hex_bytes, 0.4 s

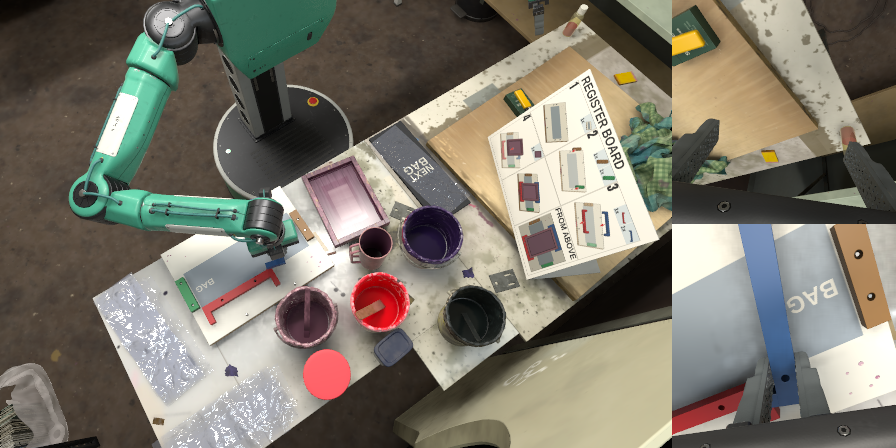R -138 994 320, 1 100 1, 95 -1 32, 20. L 550 847 946, 42 91 -5, 12 -1 99, 110. Base. Camera 1056, 1 93 37, 100 -1 0

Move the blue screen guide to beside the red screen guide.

67C5E67E980F80DD83FFF8027FD7FC800800800000800800800
